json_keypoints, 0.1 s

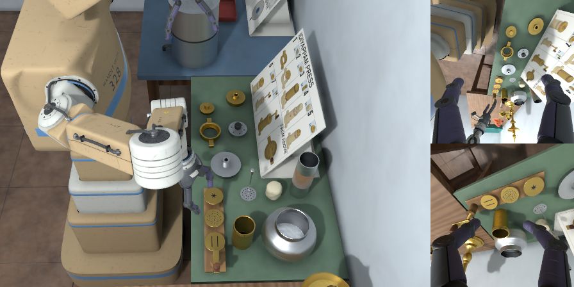R 333 -319 168, 31 -14 -94, 42 91 1, 71, tips 0 -45 146, 0 43 147. L 307 141 348, 8 -33 -94, 97 25 0, 126, tips 0 75 146, 0 -74 147. Base. Camera 310 -918 1219, 5 59 -80, 100 -4 3
{"right": {"points": [295.3, -302.0, 280.9, 313.8, -360.2, 167.9, 352.1, -277.3, 168.4], "thumb": [0.0, -44.6, 146.1], "index": [0.0, 43.3, 146.5]}, "left": {"points": [297.1, 181.3, 461.0, 377.8, 160.0, 348.0, 236.4, 122.9, 348.5], "thumb": [0.0, 74.5, 146.0], "index": [0.0, -74.1, 146.5]}, "base": [0.0, 0.0, 0.000]}

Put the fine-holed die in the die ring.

{"right": {"points": [295.3, -301.5, 281.2, 313.7, -359.8, 168.2, 352.1, -276.7, 168.7], "thumb": [0.0, -44.2, 146.3], "index": [0.0, 43.7, 146.5]}, "left": {"points": [297.0, 182.1, 461.0, 377.6, 160.9, 347.9, 236.3, 123.7, 348.6]}, "base": [26.7, 17.8, -0.005]}
